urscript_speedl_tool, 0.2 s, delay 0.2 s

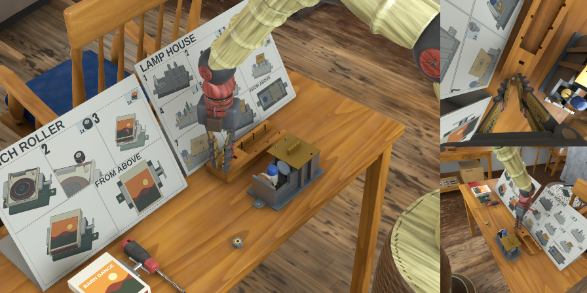R -42 1153 1243, -1 100 0, 97 1 -26, 16. Base. Camera 1206, -3 67 75, 100 4 0

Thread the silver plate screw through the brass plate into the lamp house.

speedl(in_tool([0.001, 0.002, 0.005, -0.01, 0.00, 0.04]), a=5)
rq_move(255)
set_base([0.000, 0.000, 0.00])
